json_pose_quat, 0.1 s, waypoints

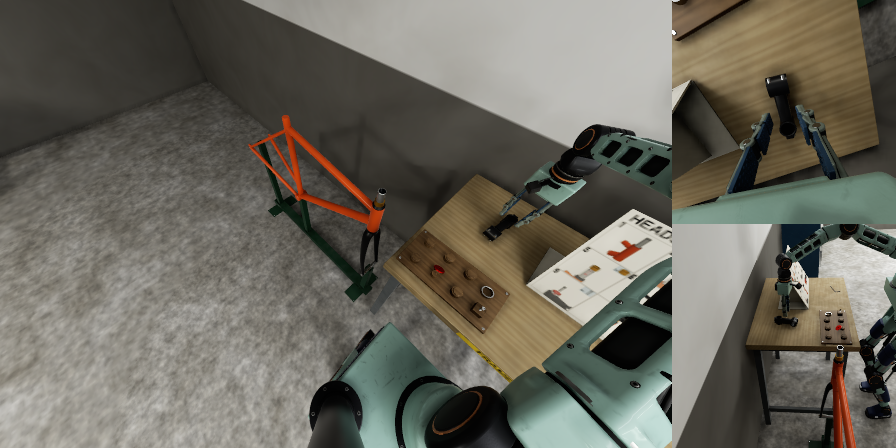R 667 88 84, 0 1 -100, 15 99 1, 43. Base. Camera -33 185 683, 36 39 -85, 73 -68 0
{"arm": {"position": [0.667, 0.088, 0.084], "rotation": [0.001, -0.077, -0.997, -0.003], "gripper": 0.043}, "base": [0.000, 0.000, 0.000]}

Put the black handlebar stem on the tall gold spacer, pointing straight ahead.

{"arm": {"position": [0.667, 0.088, 0.044], "rotation": [0.003, -0.087, -0.996, -0.004]}}
